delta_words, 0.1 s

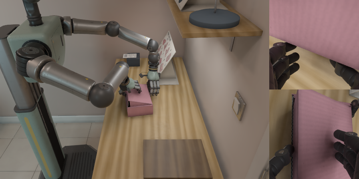R -53 798 1133, 20 84 50, 93 -32 17, 71, tips 0 -45 145, 23 43 147, 0 43 147, -23 46 147. L 79 853 1199, -9 94 -32, -33 27 90, 54, tips 0 38 145, 23 -39 147, 0 -34 147, -23 -34 147. Base. Camera 903, -2 57 82, 100 4 0

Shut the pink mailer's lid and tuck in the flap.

R left 5 down 10 tipnear 3 tipleft 1 open 17t500492500i500507500m500507500r500507500 L left 1 away 1 tipaway 0 close 21t500488500i500512500m500512500r500512500 B500500500
